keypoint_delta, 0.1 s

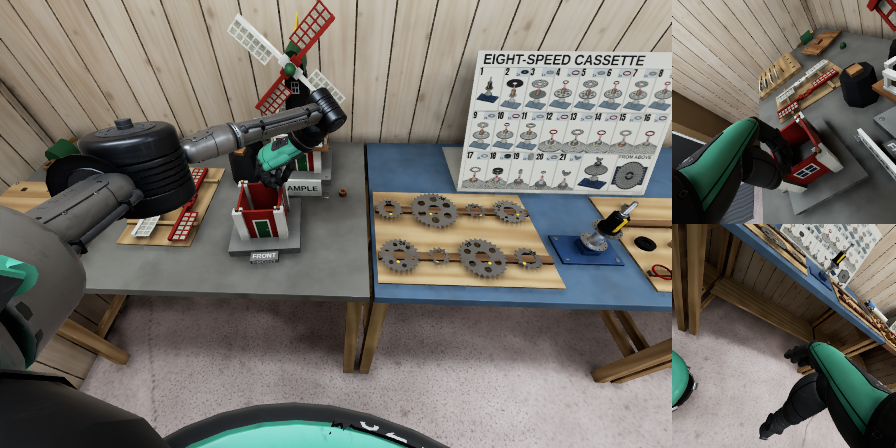R 461 658 -106, -1 100 1, 29 -1 96, 96, tips 15 -12 123, 21 106 124, 4 106 125, -13 107 122, -28 104 102. L -139 470 532, -8 100 0, 100 8 4, 0, tips 16 -43 121, 23 -56 123, 6 -56 123, -10 -40 63, -21 -39 57. Base. Head 17 49. Camera 1454, 0 76 65, 100 0 0

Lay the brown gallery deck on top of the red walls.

R500500500t500500500i500500500m500500500r500500500l500500500 L500471500512501500489500499t499511504i501495503m500496503r500500502l500500503 B500500500 E499499
